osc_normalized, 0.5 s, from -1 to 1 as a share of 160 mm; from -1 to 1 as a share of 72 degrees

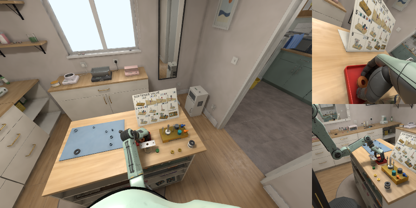R 555 -208 23, 0 0 -100, 36 -93 0, 39, tips 19 26 148, 27 84 150, 5 84 150, -16 76 146. Camera 67 -45 860, 63 -40 -67, -54 -84 -1

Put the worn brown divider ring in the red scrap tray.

[-0.001, 0.004, 0.129, 0.000, 0.000, 0.000, 0.14, 0.004, -0.037, 0.005, 0.001, 0.043, 0.001, -0.001, 0.042, 0.002, 0.000, 0.074, 0.000]
